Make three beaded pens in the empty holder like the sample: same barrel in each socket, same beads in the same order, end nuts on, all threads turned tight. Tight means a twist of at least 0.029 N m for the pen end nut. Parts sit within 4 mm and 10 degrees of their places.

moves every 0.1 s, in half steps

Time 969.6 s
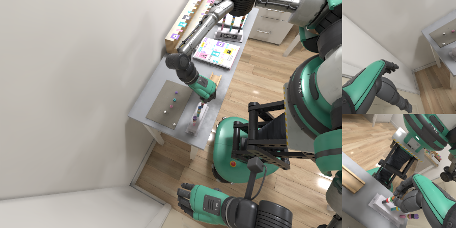C566 R525644328500600501591500459004t515537624i524555626m506556625r490540562l479539556e556585391 L515631237501600500598499479096t515512623i521394624m504394625r487393622l472396602e592639200

R503498502498618499500e553502592
R502498504498618499500t500508498i499495498m500496498r500500497l500500498
R502498501500618500500r500500497l500500498e568484585
R502498501499618502500
R503498499499616502500e569464564
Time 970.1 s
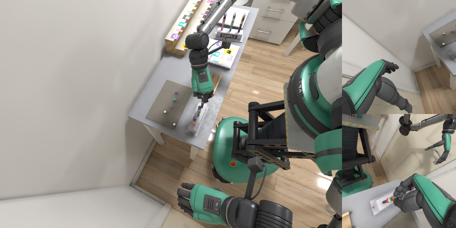C566 R525644329500600501511501401004t515537624i524554625m506556625r491540558l479540553e571583412 L515631237501600500598499479096t515512623i521394624m504394625r487393622l472396602e592639200

R503500499497604501500r500501498l500501499
R503500499497590501500
R503498499499582502500e526448511
R504500498500576500500r499501499l500501499e514440497
R504500498500574500500
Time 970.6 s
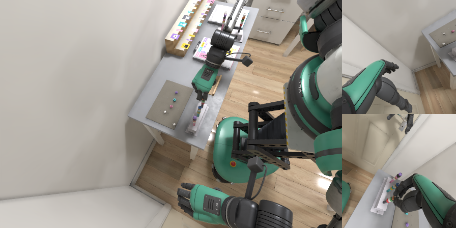C566 R526644328500600500440500420004t515537624i524554625m506556625r490541557l478541552e581571418 L516631237501600500598499479096t515512623i521394624m504394625r487393622l472396602e591639200

R503500499500574500500
R501500498500582500500r500502499e481492482
R498500499498592499500
R498500499500602500500e449494453
R498500499500610500500
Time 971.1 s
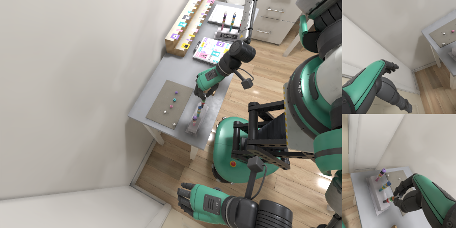C566 R526644328500600500401500486004t515537624i524554625m506556625r490543556l478541551e575568412 L516631237501600500598499479096t515512623i521394624m504394625r487393622l472396602e591639200

R499500497502616501500e424496413
R499500497500620500500
R499500497501608498500e437508409
R501500498501588498500
R500498500503558499500
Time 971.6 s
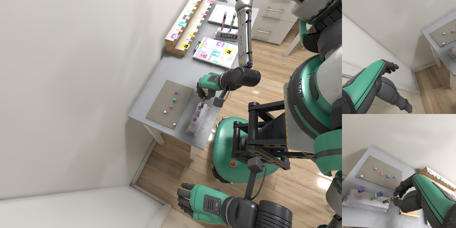C566 R526644328499600499427500568004t515537624i524554625m506556625r490543556l478541551e559569392 L515631237501600500598499479096t515512623i521394624m504394625r487393622l472396602e592639200

R500500500503528499500
R500500500501508498500
hold
hold
R500498500500504500500t501507498i499497499
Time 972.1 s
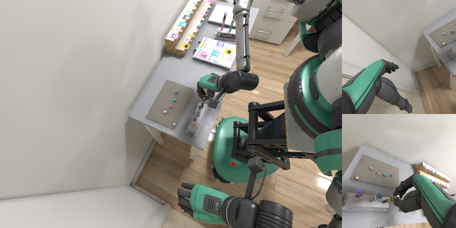C566 R526644328500600500432500573004t515537624i524554625m506556625r490543556l478541551e557570389 L516631237501600500598499479096t515512623i521394624m504394625r487393622l472396602e592639200

Rt500503499i500499499m500499499
R500500500500482500500t500499500i500501500m500501500
R502500501500452500500i500501500m500501500
R502500504500418500500t500498500i500502500m500502500e539480560
R503500502500396500500t500498500i500502500m500503500
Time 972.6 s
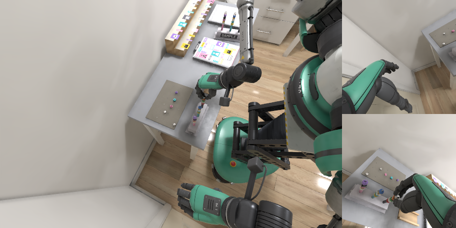C566 R526644328500600500409500542008t515535624i524556625m506559625r490543556l478541551e561568395 L515631237501600500598499479096t515512623i521394624m504394625r487393622l472396602e591639200

R503500502500384500500t500495500i500506500m500505500r500500501l500500501e569492595
R503498502499382502500t500496500i500506500r500498504l500500503
R502498501499386502500r500499504l500499503e572506578
R502498501498392499500r500498507l501498505e560488552
R502498501498404499500l500499503
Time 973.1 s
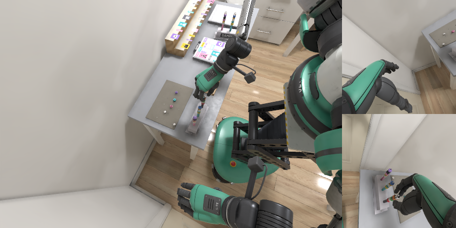C566 R526644328501600501415501448017t515531624i524563625m506563625r490541562l478540556e577567414 L516631237501600500598499479096t515512623i521394624m504394625r487393622l472396602e592639200

R499500502497420501500r500500504l500500503
R495498501497428501500r500500502l500500502
R495498501499430502500r500500502e499532509
R496500500499428502500e491564511
R500500500500424500500l501500501e487588511
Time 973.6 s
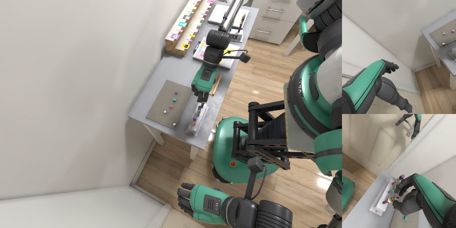C566 R526644328500600501463501407017t515531624i524563625m506563625r490540565l478540558e580572417 L516631237501600500598499479096t515512623i521394624m504394625r487393622l472396602e592639200

R499500502500418500500r500500501e475586495
R499500502500404500500
R498500499500390500500l500499501
R498498496499382502500e431526431
R497500498500380500500
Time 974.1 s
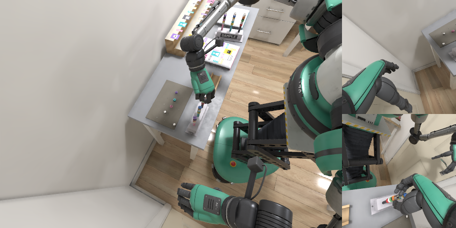C566 R525644328500600500550500414017t515531624i524563625m506563625r490540566l479539560e569587409 L515631237501600500598499479096t515512623i521394624m504394625r487393622l472396602e592639200

R498500499502380501500e431504408
R498500499502380501500t500503500i500496500m500497500
R498498499502380501500t500505500i500495500m500496500e448490407
R498500499502386501500
R498500499503406502500t500504500i500495500m500496500e473470433
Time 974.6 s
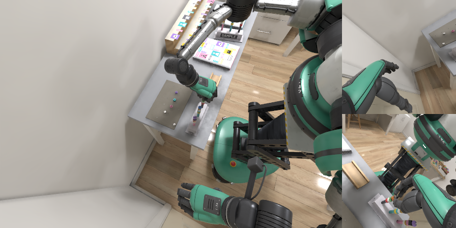C566 R525644328501600498600499497009t515535624i524558625m506559625r490540566l479539560e555588388 L515631237501600500598499479096t515512623i521394624m504394625r487393622l472396602e591639200

R498500499503432502500t500504500i500495500m500496500e485464451
R499498502503464502500t500504500i499495500m500496500
R499500502502494501500t500499500i499500500m500498500
R499502502502528501500t501504498i499498499m500499499r500500499
R499500502502558501500t501509497i499496498m500498498r500500497l501501498
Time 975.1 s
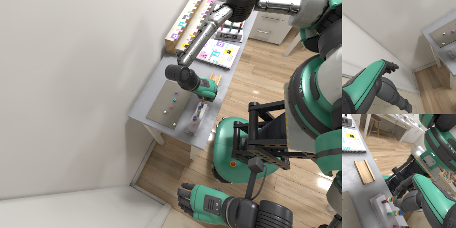C566 R525644328501600500600499507005t515536624i524556626m506557625r490540566l479539560e553584382 L516631237501600500598499479096t515512623i521394624m504394625r487393622l472396602e592639200

R501500503500588500500t501511496i499495498m500497498e523504560
R502500504499608502500t501510497r500500497l501500497
R502500504500616500500r500500497l500500497
R503498502498618499500t501508498r500500497
R502500501498618499500r500500497l500500498
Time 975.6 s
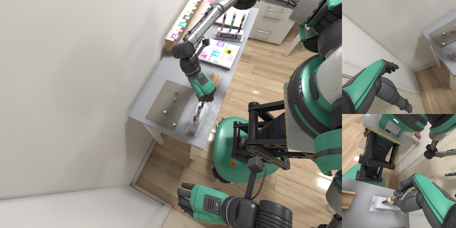C566 R525644328500600501564500423004t515537624i524555625m506557625r490540561l479540555e562586401 L516631237501600500598499479096t515512623i521394624m504394625r487393622l472396602e592639200

R503500499499618502500r500500497l501501498e568486582
R504500500499618502500
R504500500497612501500r500501497l500501498e566464560
R503500499497598501500e550442537
R503500499498584499500e531420511 Le501500498
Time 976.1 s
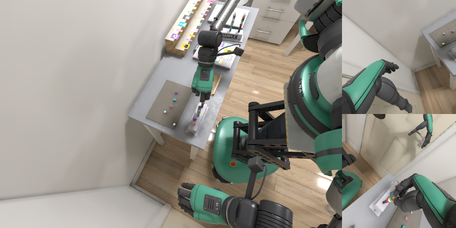C566 R526644329500600500474500403004t515537624i524555625m506557625r491541557l479541553e578578417 L516631237501600500598499479096t515512623i521394624m504394625r487393622l472396602e592639200

R503500499500576500500r499501499l500501498
R503500499500572500500
R504500498500570500500
R503500499498570499500r500501499
R501500498498578499500
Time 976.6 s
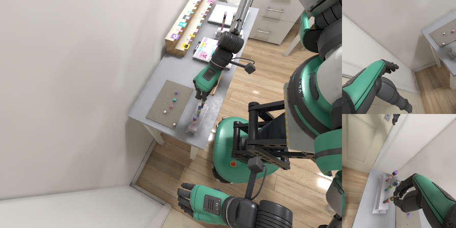C566 R526644328500600500422500437004t515538624i524555625m506557625r490542556l478542551e580564415 L516631237501600500598499479096t515512623i521394624m504394625r487393622l472396602e592639200

R498500499500588500500e471500478
R498500499500598500500
R498500499500608500500e438494435
R498500496500616500500
R498500496503620499500e423500398
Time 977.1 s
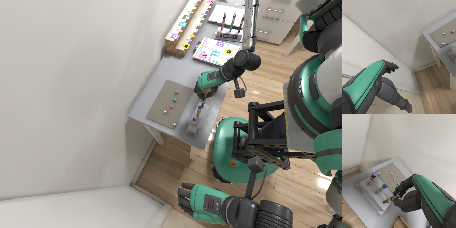C566 R526644328500600499403500522004t515538624i524555625m506557625r490542556l478542551e568564404 L516631237501600500598499479096t515512623i521394624m504394625r487393622l472396602e591639200

R499500497503612499500
R500500500503592499500e454508421
R500500500501564498500
R500498500501534498500
hold
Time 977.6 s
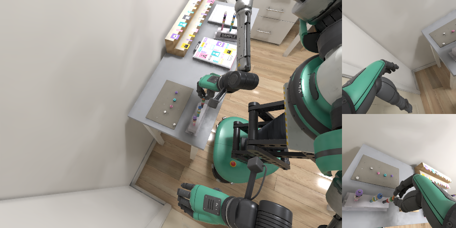C566 R525644328500600500432500573004t515538624i524555625m506557625r490542556l478542551e558566388 L515631237501600500598499479096t515512623i521394624m504394625r487393622l472396602e592639200

R502500501
hold
R501500498500502500500t500505498i500497499m500497499
R500500500500506500500t500501500i500499500m500499500
R500500500500498500500t500499500i500501500m500501500
